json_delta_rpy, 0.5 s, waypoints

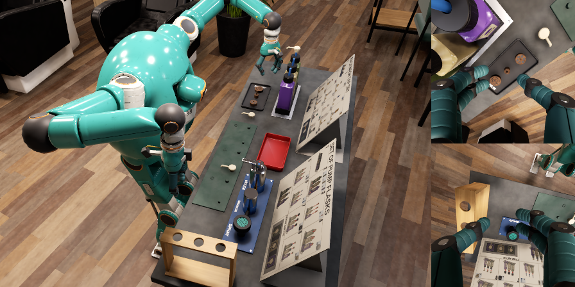R 269 -434 1092, 0 0 -100, -26 97 0, 36, tips 0 -27 145, 12 26 147, -12 26 147. L 365 387 989, 3 3 -100, -74 -68 -4, 40, tips 0 29 145, 12 -28 147, -12 -28 146. Base. Camera 573 -1027 1866, -22 69 -69, 95 31 0

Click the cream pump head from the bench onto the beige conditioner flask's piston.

{"right": {"position": {"x": 0.3, "y": -0.3, "z": -0.4}, "grip": 0.28, "thumb": {"thumb_x": 0.0, "thumb_y": 0.1, "thumb_z": 0.0}, "index": {"index_x": 0.0, "index_y": 0.1, "index_z": -0.1}, "middle": {"middle_x": 0.0, "middle_y": 0.2, "middle_z": 0.0}}, "left": {"position": {"x": -37.4, "y": -117.4, "z": -130.4}, "rotation": {"roll": -0.7, "pitch": 0.0, "yaw": 0.5}, "grip": 0.32, "thumb": {"thumb_x": 0.0, "thumb_y": -0.4, "thumb_z": 0.0}, "index": {"index_x": 0.0, "index_y": -0.1, "index_z": -0.1}, "middle": {"middle_x": 0.0, "middle_y": -0.1, "middle_z": -0.1}}, "base": {"forward": -0.1, "left": -0.1, "turn_left": 0.0}}
